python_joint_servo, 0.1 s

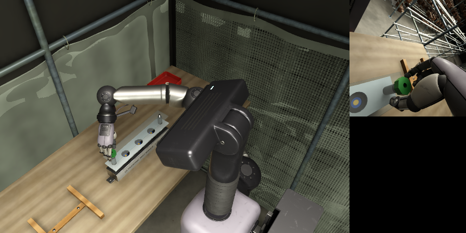R joints 109 32 75 74 -37 -85 -84, 492 -40 132, 0 0 -100, -53 85 0, 27, tips 12 12 105, 13 67 106, 5 37 62, -9 33 55. Torso joints 715. Base. Camera -101 347 977, 44 -55 -71, -79 -62 -1
arm.servo_j([1.897, 0.551, 1.309, 1.291, -0.645, -1.481, -1.462])
arm.gripper.move(0.027)
arm.move_thumb(0.012, 0.012, 0.105)
arm.move_index(0.013, 0.067, 0.106)
arm.move_middle(0.005, 0.037, 0.062)
arm.move_ring(-0.009, 0.033, 0.055)
torso.move(0.715)
base.move(0.000, 0.000, 0.000)

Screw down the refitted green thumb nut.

arm.servo_j([1.846, 0.350, 1.341, 1.033, -0.682, -1.843, -1.918])
arm.gripper.move(0.028)
arm.move_ring(-0.009, 0.034, 0.055)
torso.move(0.714)
